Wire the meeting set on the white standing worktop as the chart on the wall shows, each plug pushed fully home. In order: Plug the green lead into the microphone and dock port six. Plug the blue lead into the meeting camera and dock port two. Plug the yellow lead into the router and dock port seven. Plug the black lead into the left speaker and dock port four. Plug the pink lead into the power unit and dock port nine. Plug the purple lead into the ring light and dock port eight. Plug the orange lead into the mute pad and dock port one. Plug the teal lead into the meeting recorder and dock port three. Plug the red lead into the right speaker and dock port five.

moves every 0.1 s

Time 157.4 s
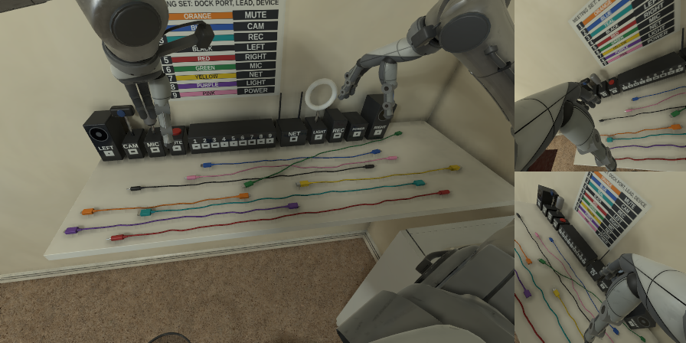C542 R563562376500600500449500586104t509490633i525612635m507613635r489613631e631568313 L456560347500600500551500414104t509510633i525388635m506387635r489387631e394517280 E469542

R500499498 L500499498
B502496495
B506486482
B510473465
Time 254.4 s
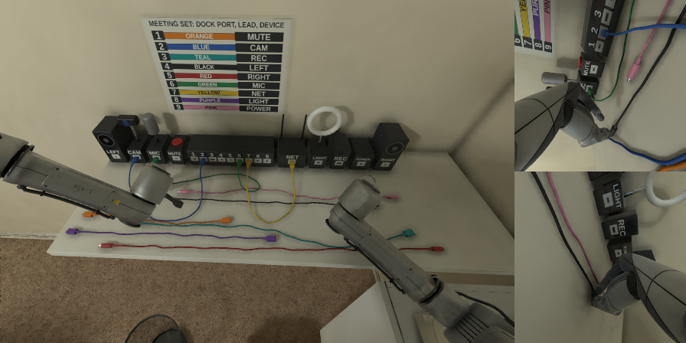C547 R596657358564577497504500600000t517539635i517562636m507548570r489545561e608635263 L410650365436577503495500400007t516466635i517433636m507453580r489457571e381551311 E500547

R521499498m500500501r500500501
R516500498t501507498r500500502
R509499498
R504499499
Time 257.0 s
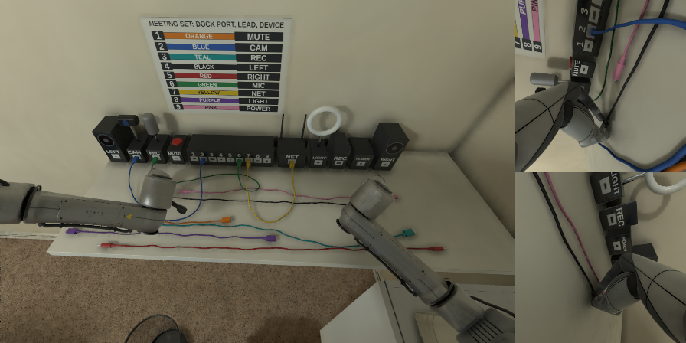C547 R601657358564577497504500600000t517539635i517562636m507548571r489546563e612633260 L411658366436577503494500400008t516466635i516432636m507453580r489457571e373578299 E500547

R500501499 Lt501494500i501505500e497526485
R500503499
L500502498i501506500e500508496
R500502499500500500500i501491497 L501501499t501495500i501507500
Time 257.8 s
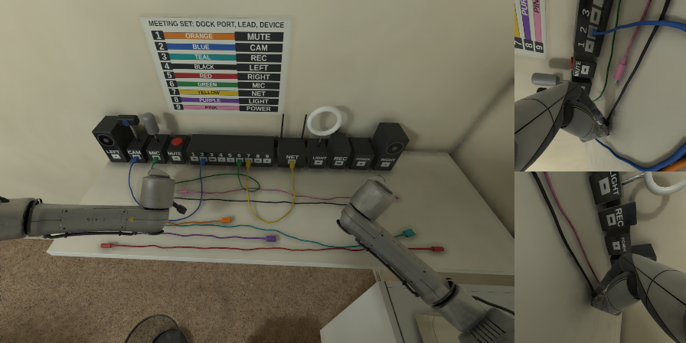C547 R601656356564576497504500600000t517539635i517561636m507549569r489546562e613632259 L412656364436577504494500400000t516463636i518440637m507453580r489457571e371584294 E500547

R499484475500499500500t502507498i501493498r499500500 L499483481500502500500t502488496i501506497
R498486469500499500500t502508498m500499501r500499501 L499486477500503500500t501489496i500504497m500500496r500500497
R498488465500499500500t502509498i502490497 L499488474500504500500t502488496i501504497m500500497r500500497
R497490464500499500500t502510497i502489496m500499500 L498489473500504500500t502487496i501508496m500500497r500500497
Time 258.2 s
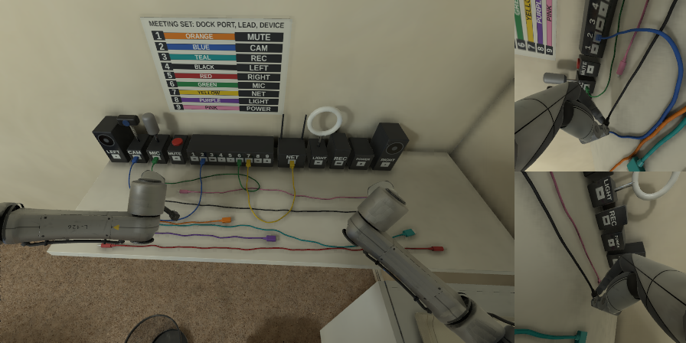C547 R601650346564577499502499600000t517539635i517562636m507548570r489546562e616633252 L411650357436577507490500401000t517461635i517438636m507453576r489457567e366581289 E500547

R497494461499498500500t502512497i502488496m500501499r500501499e509499473 L499493472500504500500i502512496m500500497r500500497e489493487
R496497459t502513496i502487495e509498471 L499498470499503500500t501488496i502514495m500500497r500499497e490495487
R496500458499499500500t502515495i502486494m500501499 L498499469500503500500t502487496i503515495m500500497r500499497e490496486
R495500462500498500500r500500499 L498499471500504500500t502486496m500500497r500499497
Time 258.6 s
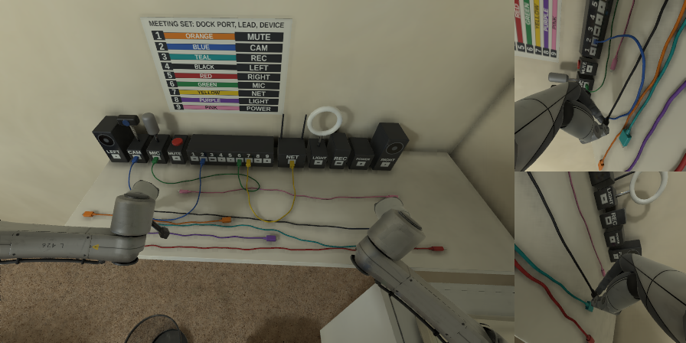C547 R599648332564577500500500600000t517539635i518561636m507549569r489546561e620632239 L411649346437577510485500401000t517460634i517438636m507453573r489456564e362578283 E500547

R492499483500496499500i502486495m500500499 L497499482500505501500t502486496m500500497r500499498
R488498507500493499500 L495498495499506501500t502486495m500500497
R483498521499488500500t502512496i502488496 L493498504499507500500t501490497i501511496m500499498r500499499
R478497523499484500500t501507498i501492497 L491497508500509500500t501492498i500510497r500499499
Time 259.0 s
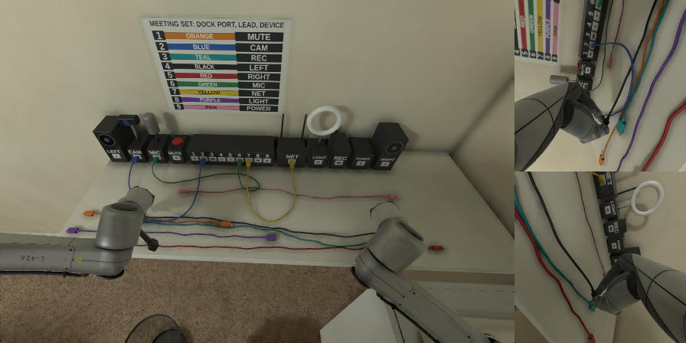C547 R595648329564576506492499600000t517539635i517561636m507549568r489546560e620631239 L409648342437577515477500403000t517460635i518438636m507453569r489455561e358575279 E500547

R476495520500483500500t502509498i502490497 L490495507500512500500t501493498i500509497m500499500r500499500
R475494519501482501500t502511497i502489496 L488494506500514500500m500500501r500500501
R473494518500481501500t502513496i502488496 L487493506500514499500t502491497i502510497
R472495519500481501500t502514495i502487495e508490519 L487494508500514499500t502489496i502511496
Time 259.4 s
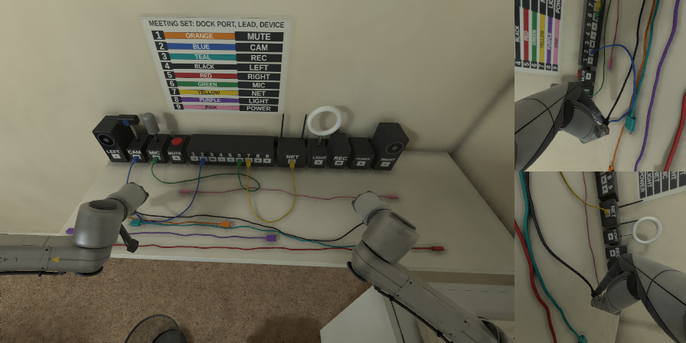C547 R584646339561576523464500593000t516539635i518561636m507549568r489546560e622629246 L404646345441576526459500409000t517461635i517438636m507452569r489454561e354567272 E500547

R470495518500481501500t502515495i502486495 L487495510500514499500t502488496i502512496m500500499r500499499
R468495516500480501500 L487495510501514499500t502487496i502514496
R465496513500480501500 L486495510501514499500t502486495i502515495
R461495511501481501500 L485495510500514500500
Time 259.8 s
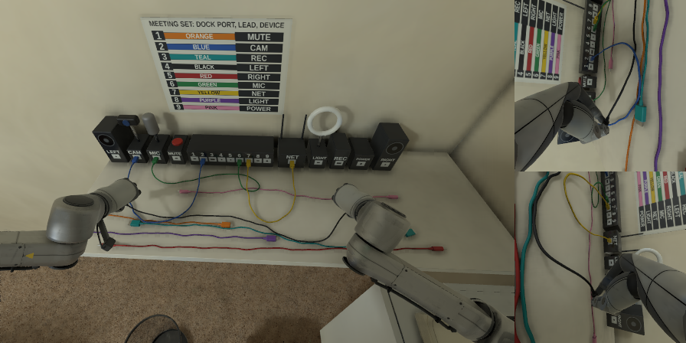C547 R570644346552576538441501580000t517539635i517561636m507549568r489546560e623626254 L399645350448576538442500419000t517460634i517438636m507452568r489453561e351559265 E500547

R456495507500481501500 L486495510500514500500t502486495
R451496504500482501500 L486495511500514499500t502486496
R449496500500483501500 L485495512500515499500
R448496496500484501500 L485495513500515499500
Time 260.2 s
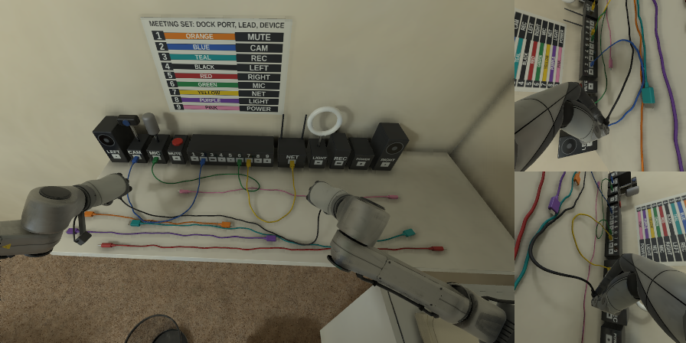C547 R550643349541576550422501563000t517539635i517561636m507549568r489546560e619628263 L394643355456577547427500432000t517460635i517438636m507452568r489453561e349554261 E500547

R448496495500485501500 L484496513501514500500
R448497496500486501500 L485496513501514499500
R448497500500487501500e475503530 L485497514500514499500
R448497504500487501500t502512497i502488496 L484498515499514500500
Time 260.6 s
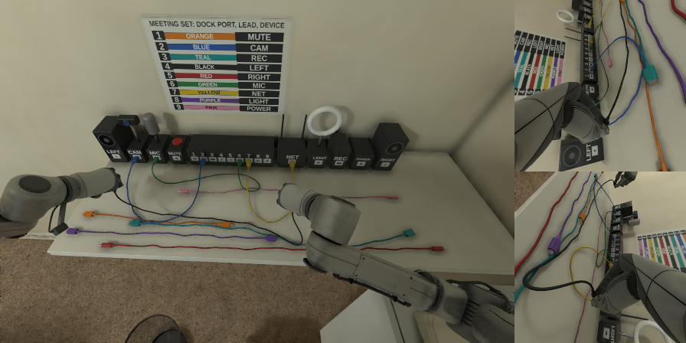C547 R528642348530576557412500547000t517539635i517561636m507549568r489546560e609630274 L388642362467576555414501449000t517460635i517438636m507452568r489453561e349557257 E500547

R449496507500487501500t502513496i502487495 L483498517500514500500
R450496507500486501500t502514496i502486495 L482498517500514500500e502535495
R450497508500486501500t502514495 L481499517500513500500e505535503
R450497510500487501500 L482498518500513500500e507529510
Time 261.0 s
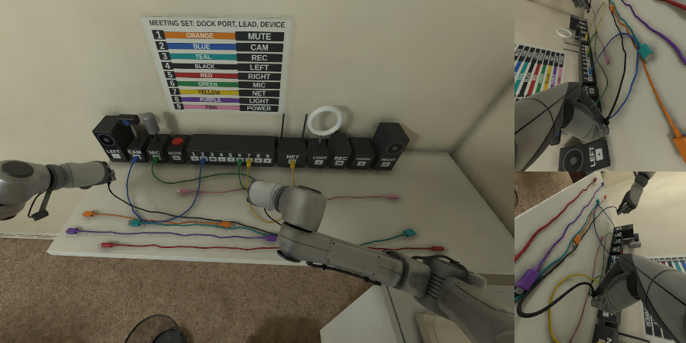C547 R506641352519576562404500529000t517539635i517561636m507549568r489546560e597629286 L381642369479577560406500467000t517460635i517438636m507452568r489453561e350569255 E500547

R451498515499488501500 L482498519500514500500e509524518
R453498520499489501500 L482499520500514500500e510518523
R456499526500490501500 L482500521500513500500e512516529
R460500531500492501500 L483501522500513500500e516517534
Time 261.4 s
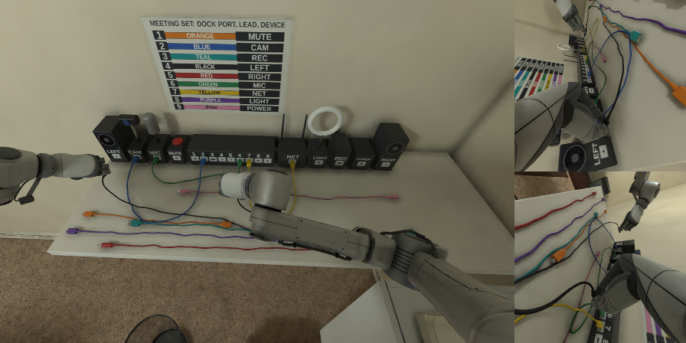C547 R485640360510577564401501514000t517539635i517561636m507549568r489546560e584625299 L373642378492577563401501486000t517460635i517438636m507452568r489453561e353577263 E500547

R465500537500494501500 L484503524500513501500
R470501541500495501500 L487507526500511501500
R475505543501496501500 L492510524500507501500
R480510542501496501500 L496510520500504501500
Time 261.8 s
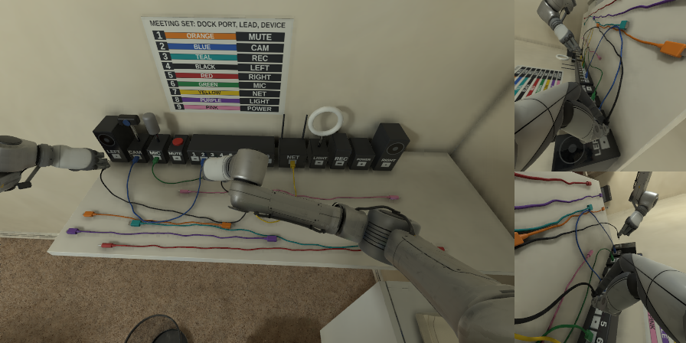C547 R471642376505577564400501507000t517539635i517561636m507549568r489546560e572617308 L368645388502577564400501502000t517460635i517438636m507452568r489453561e363584279 E500547

R488513535 L499509515
R496513526 L501507511
R500511518 L503505506t502488496i502512496
R502509512 L503503504t501492497i501508497
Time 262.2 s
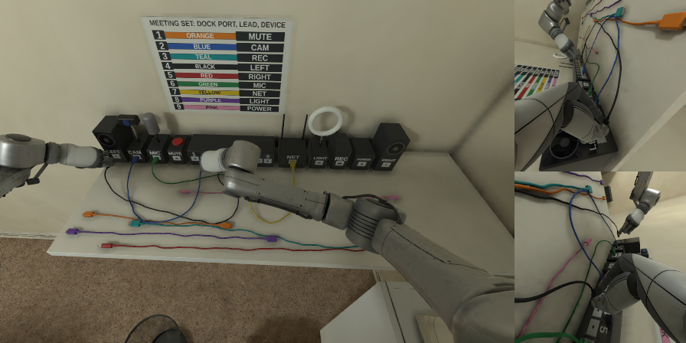C547 R467648388503577564400501504000t517539635i517561636m507549568r489546560e566614312 L367649393503577564400500504000t517460635i517438636m507452568r489453561e369588287 E500547

R503507508500500501500 L501502503t501493498i501507498m500500501r500501501
R502505505t502512497i502488496 L502502503m500500502r500501502
R502502503t501508498i501492497
Rt501507498i501493498m500499501r500500501 Lm500500502
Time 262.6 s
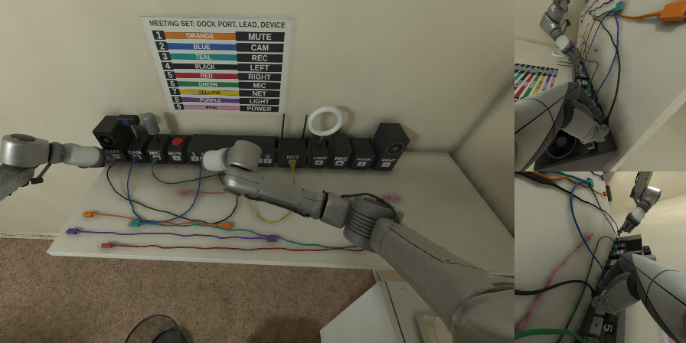C547 R468651391503577564400500504000t516538635i517561636m507549568r489546560e565614312 L367651395502577564400500504000t517460635i517437637m507452570r489454562e372589290 E500547

Rm500499502r500499502
Rm500499503
Rr500499502
hold
hold
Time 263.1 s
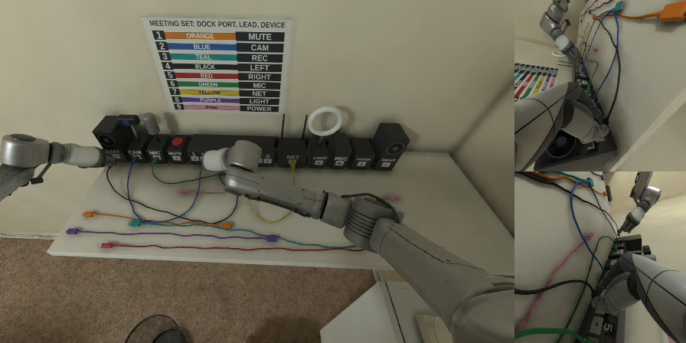C547 R468651391503577564400500504000t516538635i517561636m507548571r489545563e565614312 L367651395502577564400500503000t517460635i517437637m507452571r489454562e372589290 E500547

hold
hold
R502498498 L503498497
hold
hold
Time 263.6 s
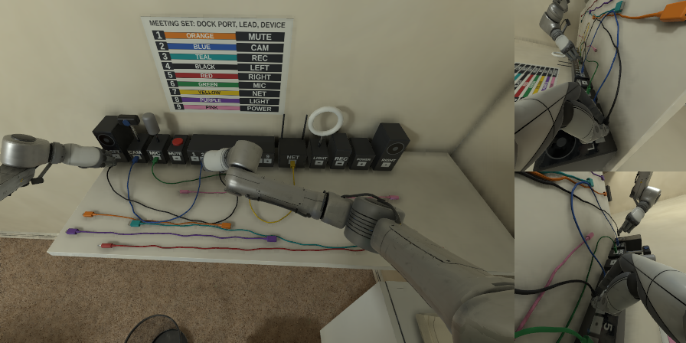C547 R468650391503577564400500504000t516538635i517561636m507548571r489545563e565614312 L367651395502577564400500503000t517460635i517437637m507452571r489454562e371589290 E500547

hold
R501498501499500500500 L501498500499503500500
R500497503497500501500 L502497502498505500500
R501498505 L503496503i501509497r500501501
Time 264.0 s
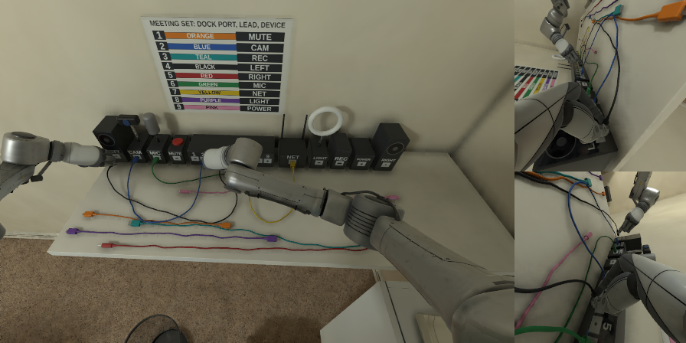C547 R468650392502578562400500504000t516538635i517561636m507548571r489545563e565613313 L367651396505578563400500508000t517460635i517437637m507452571r489454562e375589294 E500547

R501499504499500500500 L503496502499501500500i501508497
R501499502 L502497501
R500498501 L502497501
R501498502 L503498501
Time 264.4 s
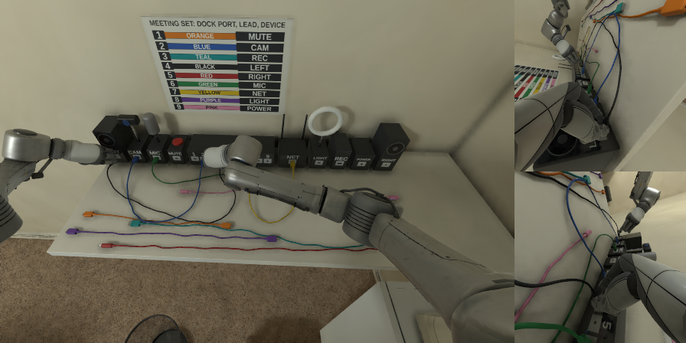C547 R468650393503578562400500504000t516538635i517561636m507548571r489545563e564611314 L367650397506578563400501508000t517461635i517438636m507452571r489455563e379589299 E500547

R502498502 L503498500
R502499501
Li501508498
Lt502491497i502510497r500499499
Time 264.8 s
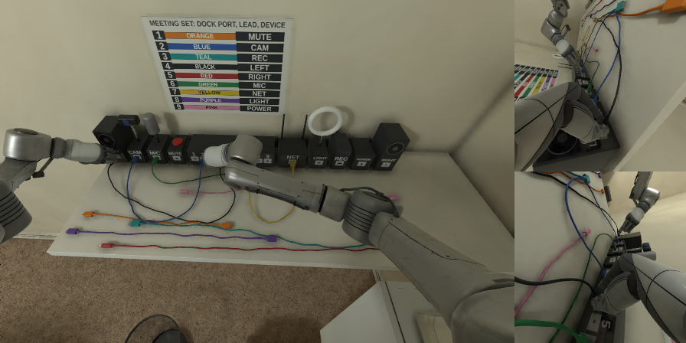C547 R468650394503578562400500504000t516538635i517561636m507548571r489545563e564611314 L367650398506578562400501508000t517461635i517438636m507452571r489455563e382589302 E500547

L503498497t501493498i501508498
hold
Lr500500501
Lt502491497i502510497r500501500
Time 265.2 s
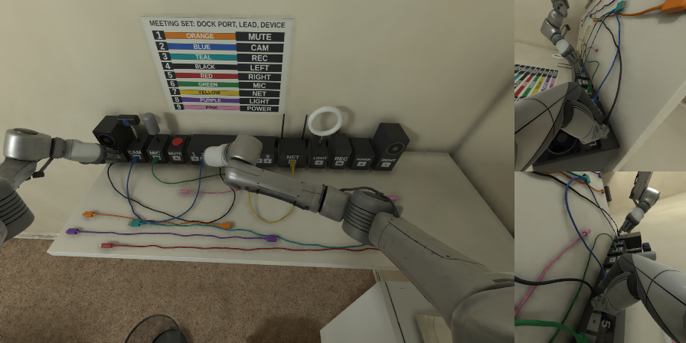C547 R468650394503578562400500504000t516538635i517561636m507548571r489545563e564611314 L367650399505578562400501508000t517460635i517437636m507452571r489454563e382589302 E500547

R501499500 Lt502490497i502511496m500500499r500500499
R501499501 L503498498t502489497i502513496m500500498r500499498
Lt501493498i501509497
R502499501t502509498i502492497 L505497499
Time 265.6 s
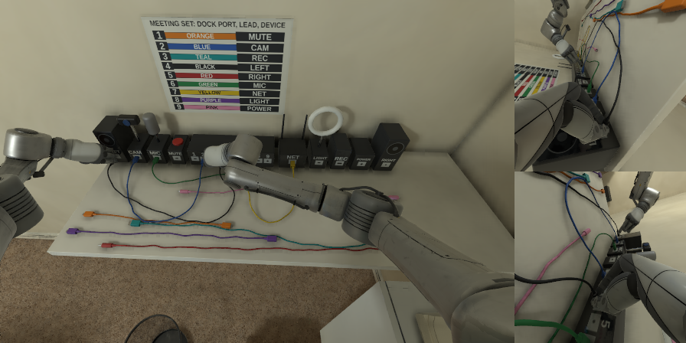C547 R468650395503578562400500504000t516538635i517561636m507548571r489545563e564611315 L367650399506578562400501508000t517460635i517438636m507452569r489454561e385589305 E500547

R502500501t502510497i502490496m500500499r500501499 L505496500t502491497e507503504
R501500502t502511497i502489496m500501498r500501498 L504497500t502489497i502510497e502503500
R501500502t502513496i501488496 Lt502488496i502512496m500500499e497500497
R501499502t502514496i501487496m500501498 Lt502487496i502514495r500500499
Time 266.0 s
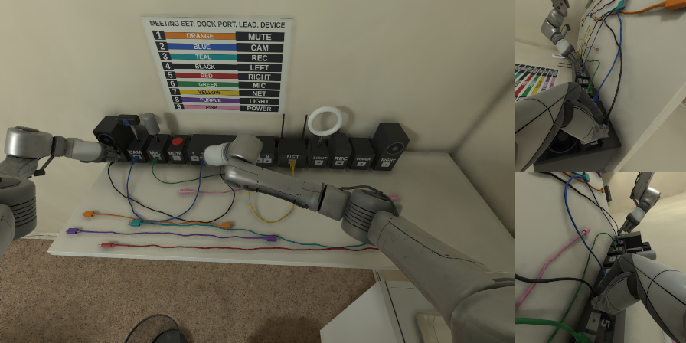C547 R468650395503578562400500504000t516538635i517561635m507549569r489546561e563611315 L367650400506578562400501508000t517460634i517438636m507452569r489453561e386589305 E500547

R501499502t502515495i502487495 L503499498t501492498i501510497e495497497
R502500502r500501499 Lt501493498i501508497r500501500e495497498
R502500502 L503498499t502491497i502510497m500500501
Lt502490497i502511497r500500501e498497500
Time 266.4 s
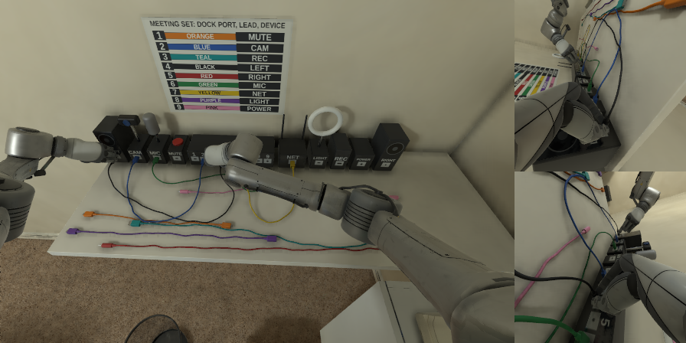C547 R468650396503578562400500504000t517539635i518561635m507549568r489547560e563610315 L367650400505578562400500508000t517460634i517437636m507452569r489454561e384588304 E500547

R501499501 Lt502489496i502512496m500500499r500499500
Lt502488496i502514495
Lt502487496i502516495
L503498498i502515495
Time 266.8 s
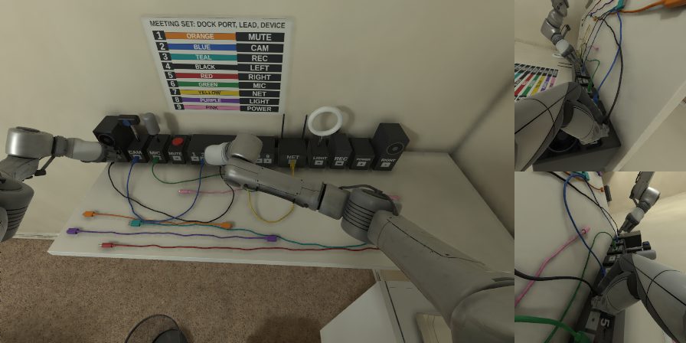C547 R468650396503578562400500504000t517539635i518561635m507549568r489547560e563610316 L367650400506578562400501508000t517460634i517438636m507452568r489453561e383587304 E500547

Lr500500499
hold
Rt502510497i502489496 Lt502490497i502511496
Rt500503499i500496499 Lt501496499i501504499r500500501
Rt500499500i500501500 L502501497t500501500i500499500r500500501e496494500
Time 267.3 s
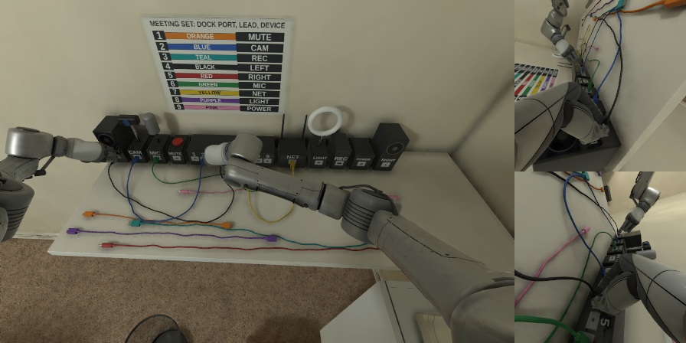C547 R468650396503578562400500504001t516538635i518561635m507549568r489547560e563610316 L367650401506578562400501508000t517460634i517438636m507452568r489453560e383587304 E500547

R501500498502500500500 L500509492499497499500e485487491
R501502496503500500500i500501500 L502504493501495500500t500501500i500499500e475485482
R501503494t500499500i500501500 L505496495503497501500t500501500e479491482
R500502493t500497500i500503500 L504490496t499503500i499497500m500501503r500501503
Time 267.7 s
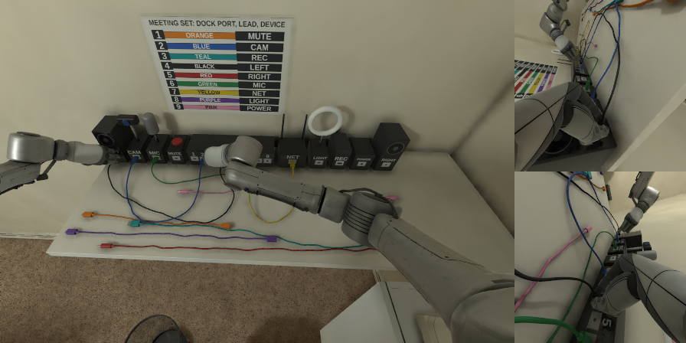C547 R468651395503577564400500504003t516537635i518563636m507549568r489547560e564612313 L367652399503577564400500504002t516462634i517436637m507452568r489453561e375581297 E500547

Ri499503499 Lt499504500i499496499
R502500498i500502500 L503498497501500500500m500500502
Rm500500502r500499503 Lt500501500i500499500m500500502r500501504
Ri499500500m500498507r500499505 Lm500500502r500502505
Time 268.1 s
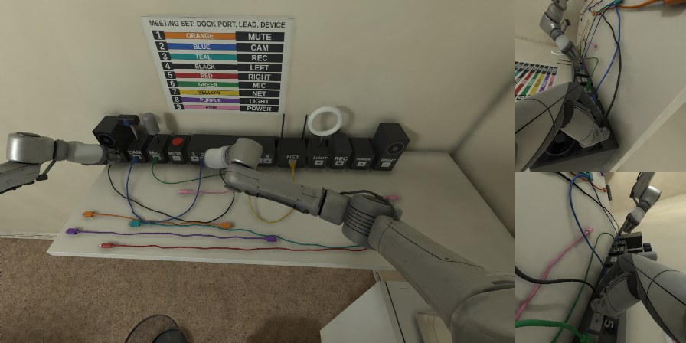C547 R468651394503577564400500504007t516535635i518566636m507549568r489547561e564612313 L367652399502576564400500504007t516465634i517432636m507452571r489455564e373580297 E500547

Rt500503500i499499500m499498512r500497511 L502498497t500498500i500502500m499501510r500502507
Rt501506500i500495500 Lt501494500i501505499
Rt501506500 L503496497i501507500
R502499499t501506500i501494500 Lt501495500
